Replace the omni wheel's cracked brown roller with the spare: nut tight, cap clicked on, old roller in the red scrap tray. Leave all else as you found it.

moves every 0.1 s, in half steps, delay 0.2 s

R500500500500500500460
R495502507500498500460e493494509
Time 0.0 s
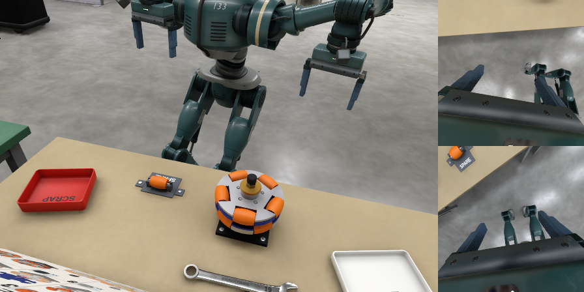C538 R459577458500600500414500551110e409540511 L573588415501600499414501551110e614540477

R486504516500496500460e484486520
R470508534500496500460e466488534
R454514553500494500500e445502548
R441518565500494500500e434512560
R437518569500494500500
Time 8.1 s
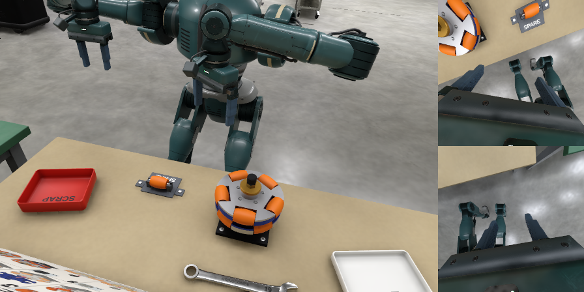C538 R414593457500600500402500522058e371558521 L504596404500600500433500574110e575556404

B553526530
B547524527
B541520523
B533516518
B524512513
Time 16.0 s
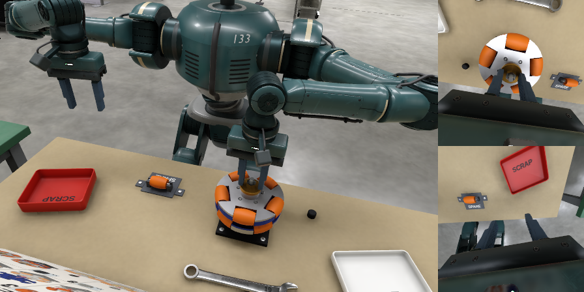C538 R427593402500600500400500508058e376558454 L524613363500600500403500526032e598564370

hold
hold
hold
hold
hold
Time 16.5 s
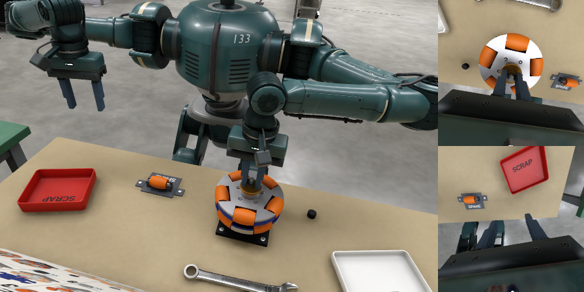C538 R427593402500600500400500508058e376558454 L524613363500600500403500526019e598564370

L500500500500456500500
L500500500500412500500
L500500500500394500500e498490500
L500498500500394500500
L500498500500394500500
L500498500500394500500
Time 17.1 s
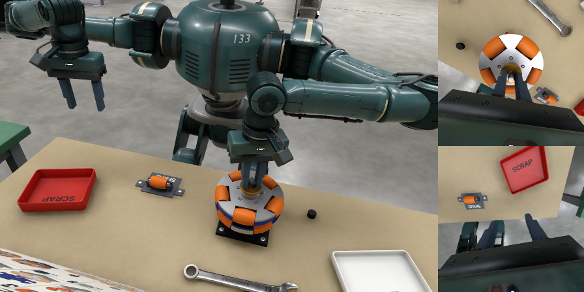C538 R427593402500600500400500508058e376558454 L524613363500600500403500474018e598563370

L500498500500394500500e502488502
L500498500500394500500
L500498500500394500500
L500498500500394500500
L500498500500394500500
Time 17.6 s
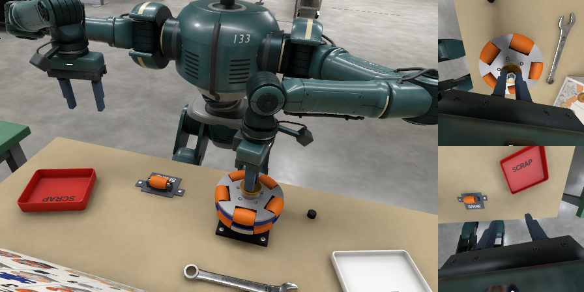C538 R427593402500600500400500508058e376558454 L524613363500600500469500405018e598561370

L500498500500394500500
L500498500500394500500e502490502
L500498500500394500500
L500496500500396500500
L500496500498394500500
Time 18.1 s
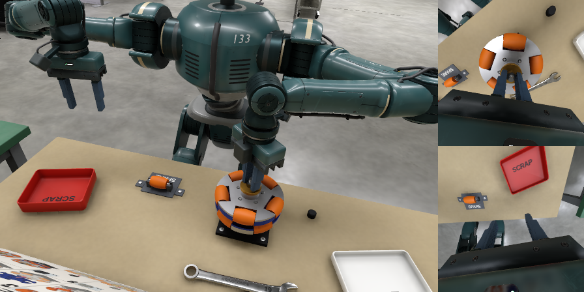C538 R427593402500600500400500508058e376558454 L524613363500600500555500416018e598560370

L500496500498394500500e500488502
L500496500500394500500
L500496500500394500500
L500496500500394500500
L500496500500394500500e500488502
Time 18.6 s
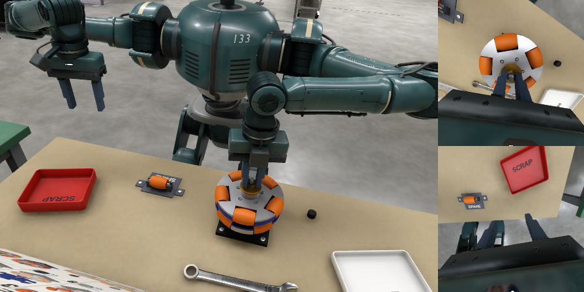C538 R427593402500600500400500508058e376558454 L524613363500600500599500510018e598558371

L500496500500394500500
L500496500500394500500
L500496500500402500500
L500496500500438500500
hold
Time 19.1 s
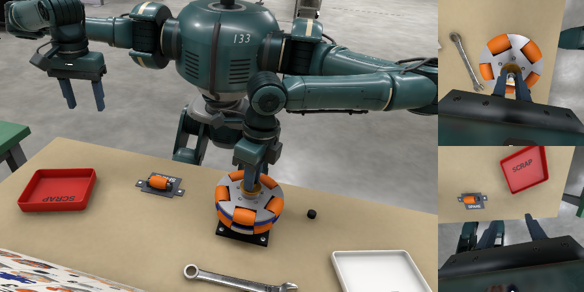C538 R427593402500600500400500508058e376558454 L524613363500600500545500589018e598556371

hold
hold
L500496500500500500511
hold
hold
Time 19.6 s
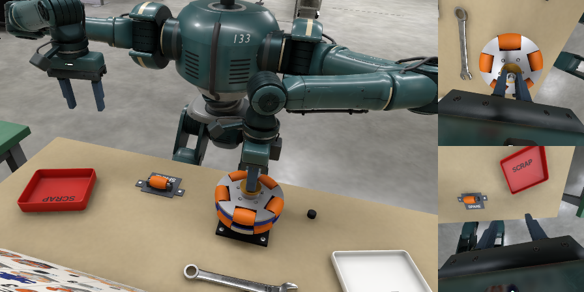C538 R427593402500600500400500508058e376558454 L524613363500600500520500598018e598556371

hold
L500502500500524500500e498496500
L500502500500568500500
L500500500500598500500
L500500500500606500500
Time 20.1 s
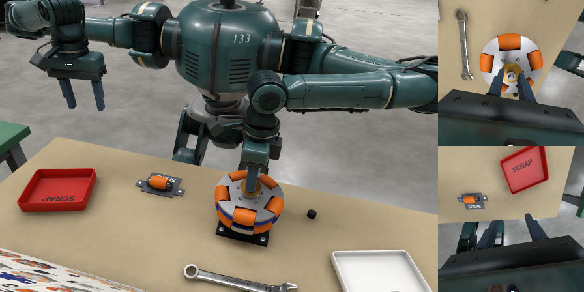C538 R427593402500600500400500508058e376558454 L524613363500600500526500597029e598555371

L500500500500606500500
L500500500500606500500e500502500
L500500500500606500500
L500500500500608500500
L500500500500608500500
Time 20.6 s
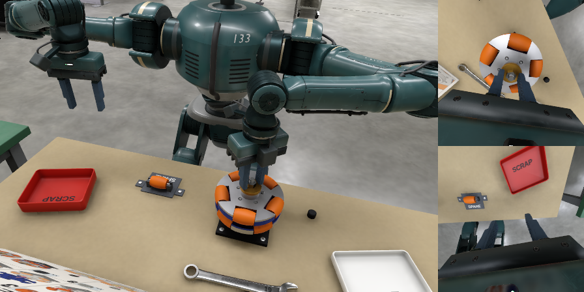C538 R427593402500600500400500508058e376558454 L524613363500600500594500534029e598557371

L500502500498606500500
L500502500498606500500e500502500
L500500500500608500500
L500500500500608500500
L500500500500606500500
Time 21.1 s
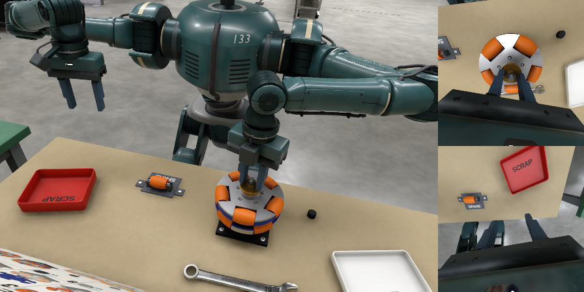C538 R427593402500600500400500508058e376558454 L524613363500600500579500439029e598559371

L500500502500606500500
L500500500500608500500e500500500
L500500500500608500500
L500500500500606500500
L500502500500606500500
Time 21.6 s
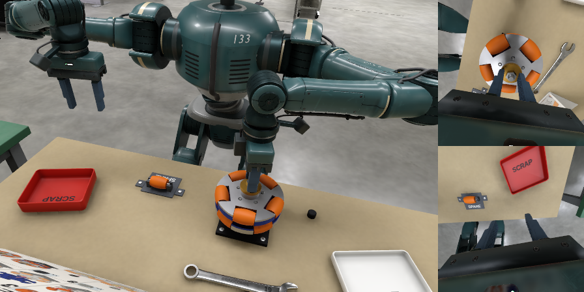C538 R427593402500600500400500508058e376558454 L524613363500600500490500401029e598561370

L500502500500608500500
L500500500500608500500e500502500
L500500500500606500500
L500500500500606500500
L500500500500606500500
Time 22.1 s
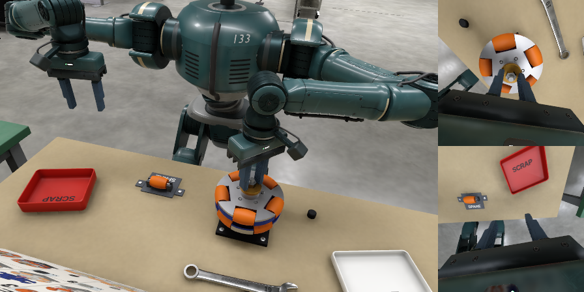C538 R427593402500600500400500508058e376558454 L524613363500600500410500456029e598563370

L500500500498606500500e500502500
L500500500498608500500
L500500500500584498500
L500500500500540498500
L500500500500510500500
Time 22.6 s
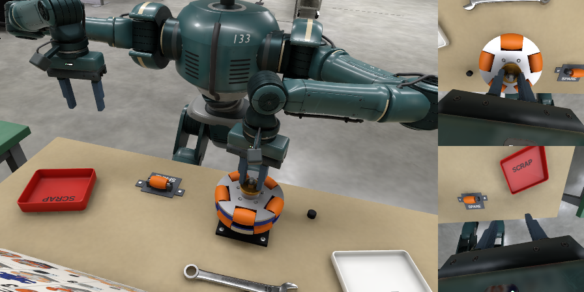C538 R427593402500600500400500508058e376558454 L524613363499600499414500552029e598564370

hold
hold
L500500500500500500471
hold
hold
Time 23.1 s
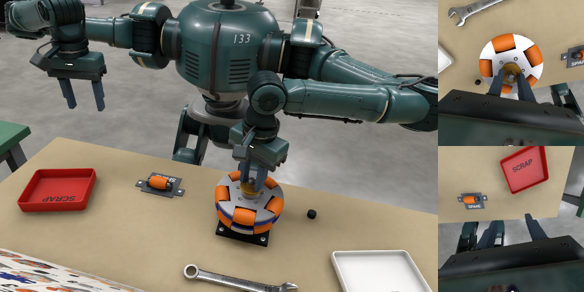C538 R427593402500600500400500508058e376558454 L524613363500600499425500566029e598564370

hold
L500500500500474500500
L500500500500432500500
L500500500500404500500e498490500
L500500500500396500500
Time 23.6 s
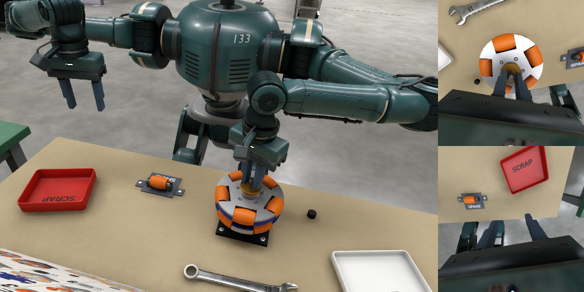C538 R427593402500600500400500508058e376558454 L524613363500600499420500561018e598564370

L500500500500394500500
L500500500500392500500
L500500500500392500500e498492500
L500500500500394500500
L500500500500392502500
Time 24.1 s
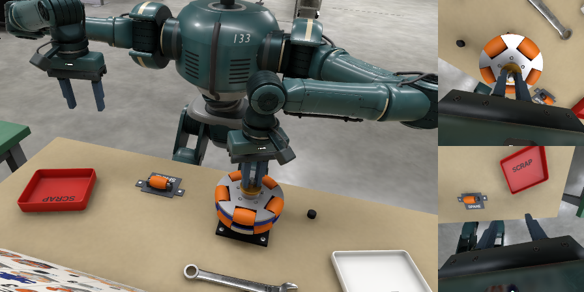C538 R427593402500600500400500508058e376558454 L524613363500600499405500470018e598563370

L500498500500392502500
L500498500500394500500e504492502
L500498500500394500500
L500498500500392500500
L500498500500392500500e502490502
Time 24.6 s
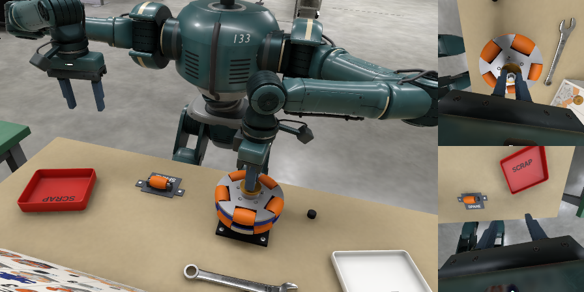C538 R427593402500600500400500508058e376558454 L524613363500600500475500403018e598561370

L500498500500392500500
L500498500500394500500
L500498500500394500500
L500498500500394500500e502488502
L500498500500392500500
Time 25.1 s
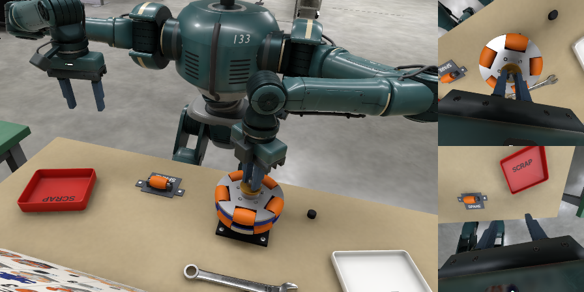C538 R427593402500600500400500508058e376558454 L524613363500600500561500421018e598560370

L500498500500392500500
L500498500500392500500
L500498500500394500500
L500496500500394500500e498486502
L500496500500392500500
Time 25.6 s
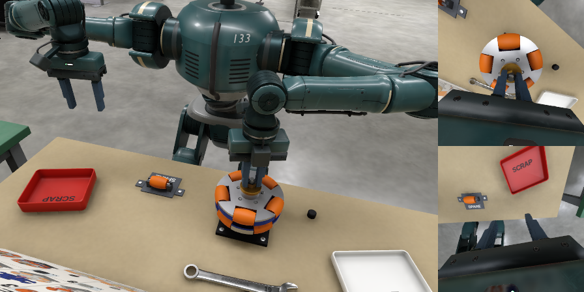C538 R427593402500600500400500508058e376558454 L524613363500600500598500519018e598558371

L500496500500392500500
L500496500500394500500
L500496500500418500500
L500496500500460500500
hold
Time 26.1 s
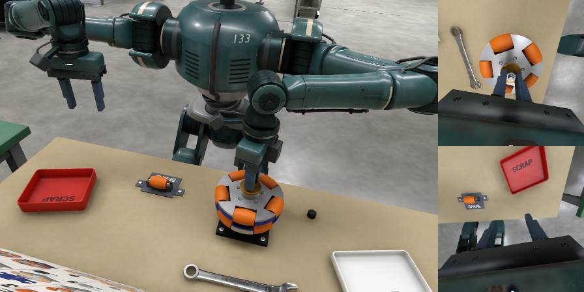C538 R427593402500600500400500508058e376558454 L524613363500600500537500593018e598556371

hold
L500496500500500500511
hold
hold
hold
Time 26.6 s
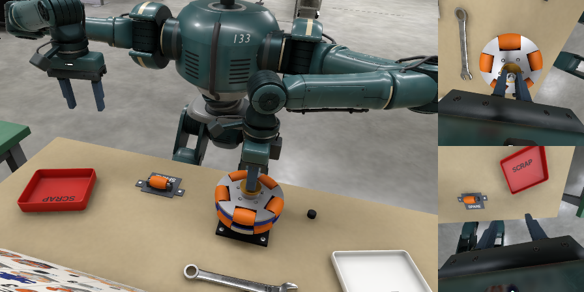C538 R427593402500600500400500508058e376558454 L524613363500600500520500598019e598555371

L500502500500508500500
L500502500500544500500
L500502500500584500500e500500500
L502500500500604500500
L500500500500606500500
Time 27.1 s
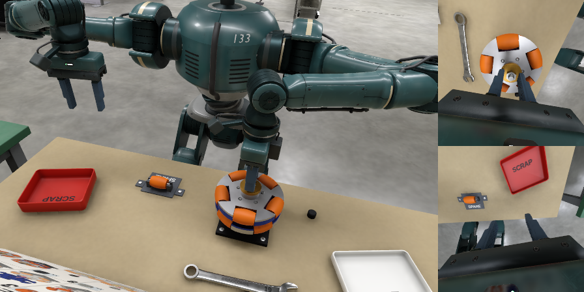C538 R427593402500600500400500508058e376558454 L524612363499600500533500594029e598556371

L500500500500606500500
L500500500500608500500
L500500500498608500500
L500502500498606500500e500502500
L500502500500606500500
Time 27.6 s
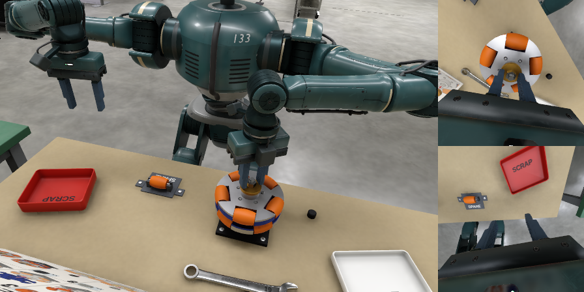C538 R427593402500600500400500508058e376558454 L524612363500600500597500524029e598558371

L500500500500608500500
L500500500500608500500
L500500500500606500500
L500500500500606500500e500502500
L500500500500608500500
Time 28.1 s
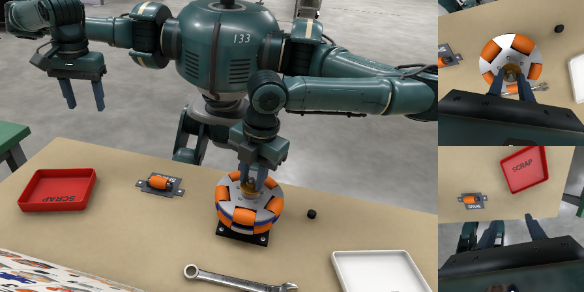C538 R427593402500600500400500508058e376558454 L524612363500600500572500431029e598559371

L500500500500608500500
L500500500500606500500
L500500500500606500500
L500502502500608500500e500500500
L500500500500608500500
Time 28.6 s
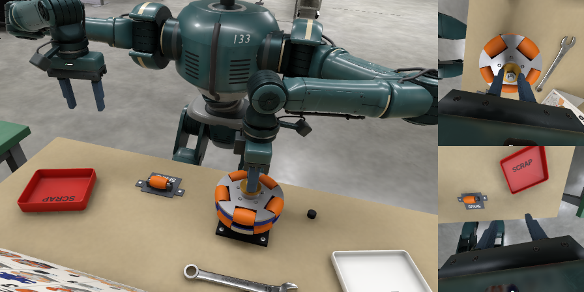C538 R427593402500600500400500508058e376558454 L524612363500600500480500402029e598561370

L500500500500606500500
L500502500500606500500
L500500500500608500500
L500500500500608500500e500502500
L500500500500606500500
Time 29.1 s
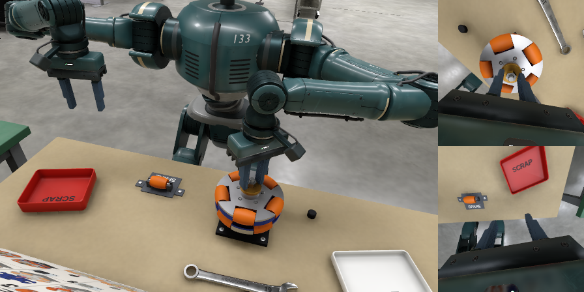C538 R427593402500600500400500508058e376558454 L524613363500600500407500464029e598563370

L500500500500606500500
L500500500500600500500
L500500500500562500500
L500500500500522500500
hold
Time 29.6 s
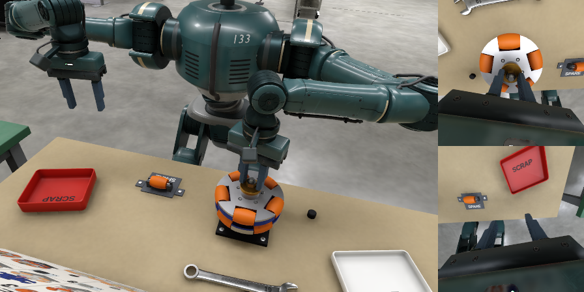C538 R427593402500600500400500508058e376558454 L524613363500600500414500551029e598564370

hold
L500500500500500500471
hold
hold
hold
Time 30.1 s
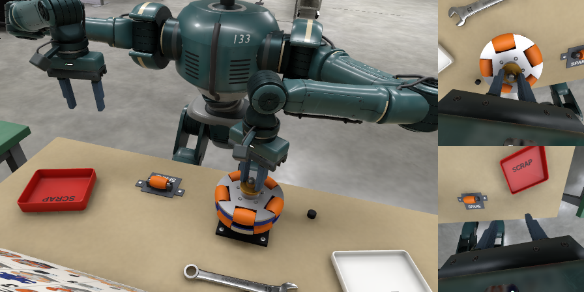C538 R427593402500600500400500508058e376558454 L524613363500600500425500566029e598565370

L500500500500492500500
L500500500500454500500e498492500
L500500500500416500500
L500500500500398500500
L500500500500394500500
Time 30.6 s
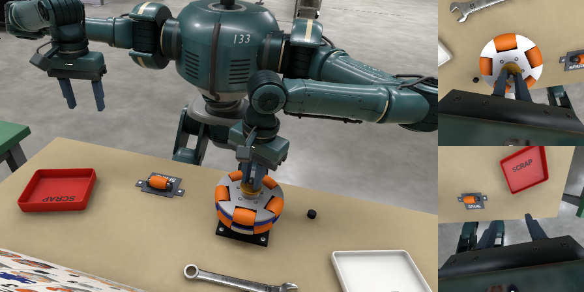C538 R427593402500600500400500508058e376558454 L524613363500600500416500555018e598564370

L500500500500392500500e502488502
L500500500500392500500
L500500500500392500500
L500500500500392500500
L500500500500394500500
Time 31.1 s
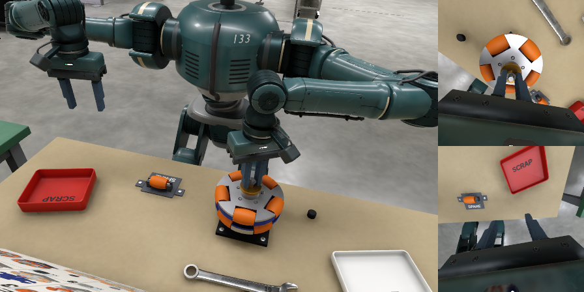C538 R427593402500600500400500508058e376558454 L524613363500600500408500460018e598562370

L500498500500394500500
L500498500500392500500e502488502
L500498500500392500500
L500498500500394500500
L500498500500394500500
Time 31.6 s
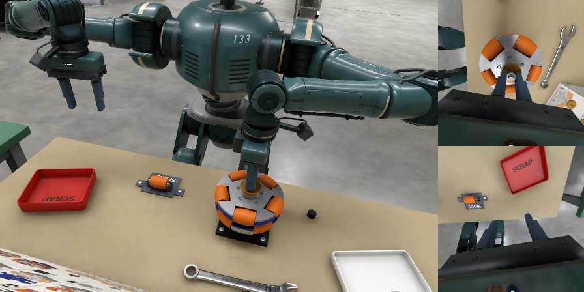C538 R427593402500600500400500508058e376558454 L524613363500600500485500401018e598561370

L500498500500392500500
L500498500500392500500e502488502
L500498500500392500500
L500498500500394500500
L500498500500394500500
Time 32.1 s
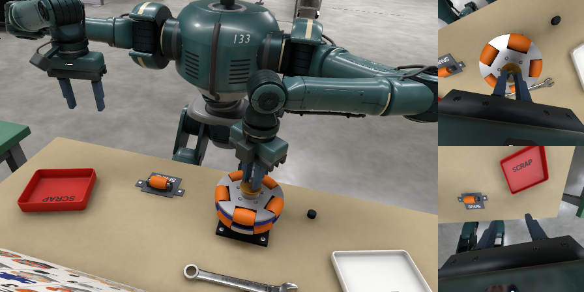C538 R427593402500600500400500508058e376558454 L524612363500600500575500434018e598559370

L500498500500392500500
L500498500500392500500e498486502
L500496500500394500500
L500496500500394500500
L500496500500392500500
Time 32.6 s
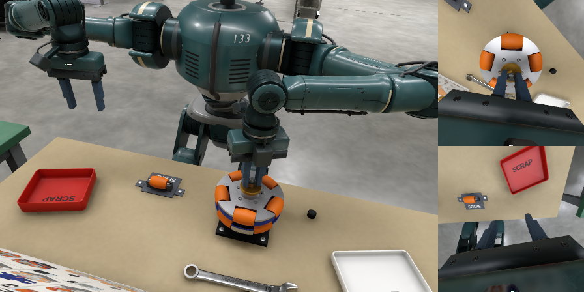C538 R427593402500600500400500508058e376558454 L524612363500600500596500529018e598557371

L500496500500392500500
L500496500500400500500e498486502
L500496500500438500500
L500496500500478500500
hold
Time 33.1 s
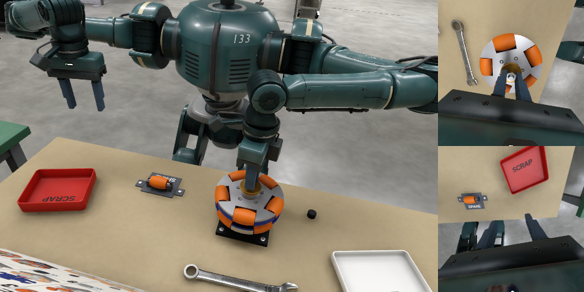C538 R427593402500600500400500508058e376558454 L524612363500600500529500596018e598555371

hold
L500496500500500500511
hold
hold
hold
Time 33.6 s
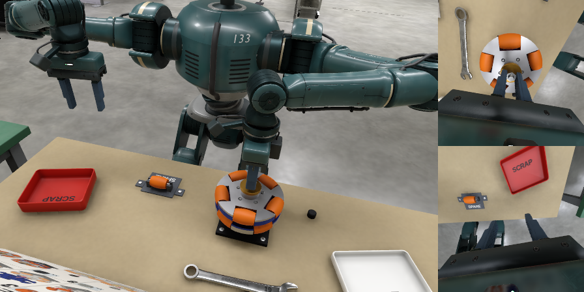C538 R427593402500600500400500508058e376558454 L524612363500600500519500598020e598554371

L500502500500508500500
L500502500500542500500
L500502500500580500500
L500500500500598500500
L500500500500600500500
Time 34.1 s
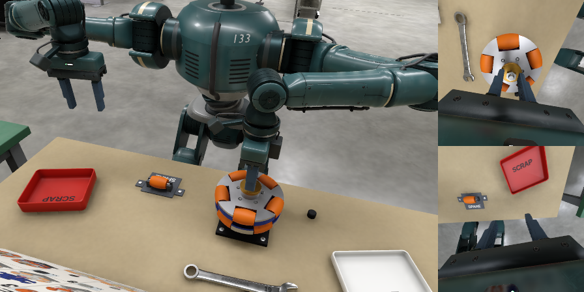C538 R427593402500600500400500508058e376558454 L524612363500600500532500595029e598555371

L500500500500600500500
L500502500500602500500e500500500
L500500500498602500500
L500500500498602500500
L500500500500600500500
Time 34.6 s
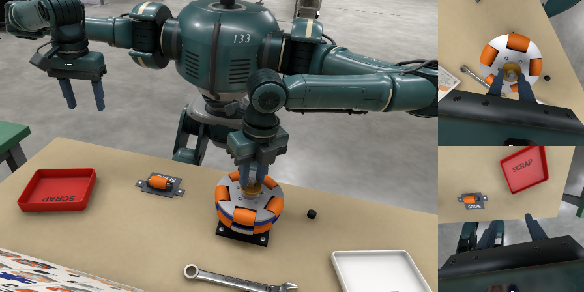C538 R427593402500600500400500508058e376558454 L524612363500600500595500530029e598557371

L500500500500600500500
L500502500500602500500
L500500500500602500500
L500500500500600500500e500500500
L500500500500600500500
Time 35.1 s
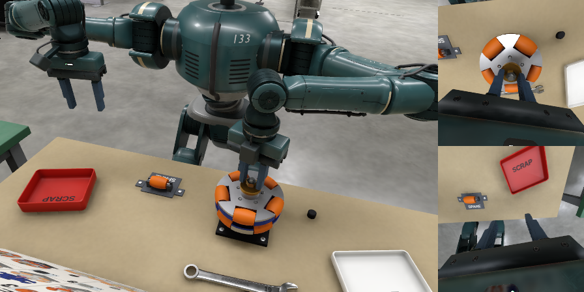C538 R427593402500600500400500508058e376558454 L524612363500600500580500440029e598559371

L500500500500602500500
L500502500500602500500
L500500500500600500500
L500500502500600500500e500502500
L500500500500602500500
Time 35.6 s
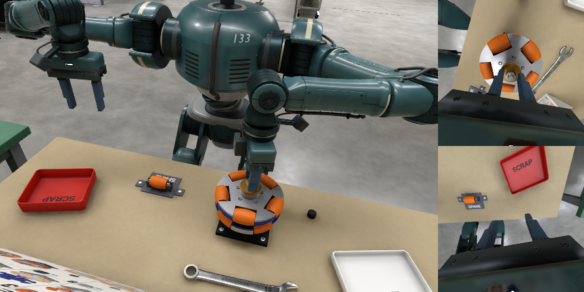C538 R427593402500600500400500508058e376558454 L524612363500600500497500400029e598561370

L500500500500602500500
L500502500500600500500
L500502500500594500500
L500500500500560500500
hold
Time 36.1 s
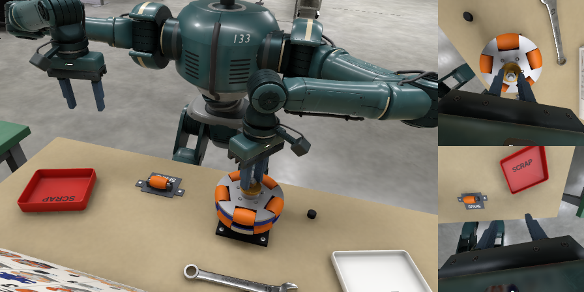C538 R427593402500600500400500508058e376558454 L524612363500600500417500444029e598563370

hold
hold
L500500500500500500471
hold
hold
hold
